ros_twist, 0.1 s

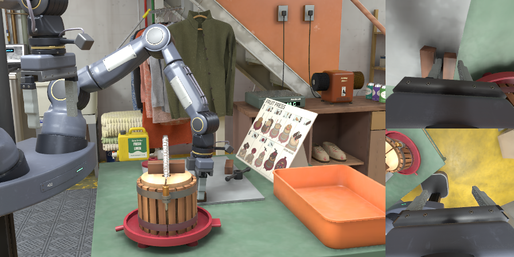R 380 -301 1154, 0 0 -100, 0 -100 0, 110. L 497 223 816, -9 -5 -99, 55 -84 -1, 40. Base. Camera 929 -1017 1314, -33 92 -22, 94 34 -2

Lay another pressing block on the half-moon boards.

right_twist: {linear: {x: 0.000, y: 0.000, z: 0.000}, angular: {x: 0.00, y: 0.00, z: 0.00}}
right_gripper: {position: 0.110}
left_twist: {linear: {x: 0.000, y: 0.000, z: 0.000}, angular: {x: 0.00, y: 0.00, z: 0.00}}
left_gripper: {position: 0.000}
cmd_vel: {linear: {x: 0.000, y: 0.000}, angular: {z: 0.00}}
